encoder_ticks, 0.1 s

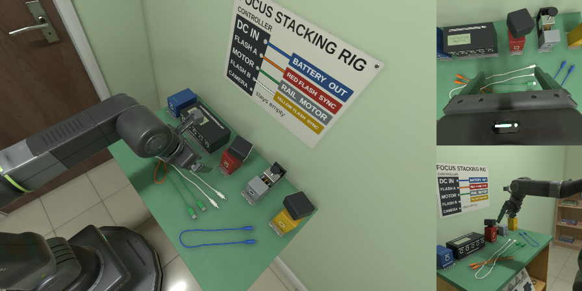R joints 2 4 84 -2 60 4, 520 -86 188, 53 -5 -85, -9 -100 0, 110. Torso joints 181. Base. Camera 303 -316 701, 46 33 -82, 70 -71 10
2067,2098,3000,2024,2732,2094,110,181,0,0,2048

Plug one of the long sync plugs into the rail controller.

2066,2097,2994,2024,2740,2094,110,156,0,0,2048
